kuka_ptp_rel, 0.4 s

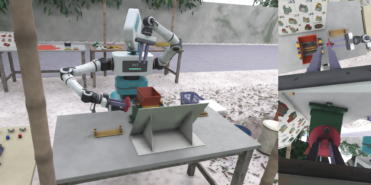R joints 75 67 -91 97 -19 59 83, 435 -139 150, -4 96 -28, -100 -4 0, 29. L joints 130 9 -75 71 112 -103 -106, 431 -29 447, 28 -20 -94, 0 -98 21, 20. Torso joints 290. Base. Camera 1664 -391 748, -89 26 -37, 26 97 5

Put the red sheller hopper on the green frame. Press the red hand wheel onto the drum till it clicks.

R: PTP_REL {A1 -0.89, A2 -1.06, A3 0.04, A4 0.73, A5 -0.05, A6 -2.03, A7 -0.21}
R: GRIP(0.0)
L: PTP_REL {A1 -0.06, A2 0.17, A3 0.01, A4 0.16, A5 0.01, A6 0.03, A7 0.00}
